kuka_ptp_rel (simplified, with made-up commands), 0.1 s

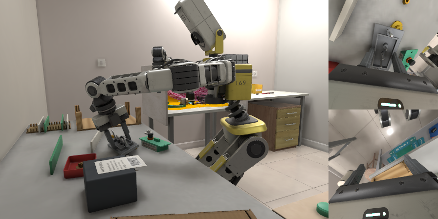R joints 100 52 -76 129 -71 103 -99, 309 -171 915, 0 0 -100, 0 100 0, 110. L joints 87 58 -93 80 -75 96 -35, 440 338 776, -28 -18 -94, -79 -52 33, 50. Torso joints 260. Base. Camera 284 1124 1022, 0 -99 -17, -100 1 -2

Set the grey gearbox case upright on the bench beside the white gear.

L: PTP_REL {A1 0.02, A2 -0.18, A3 -0.05, A4 -0.17, A5 0.00, A6 0.21, A7 0.07}
L: GRIP(39.4)
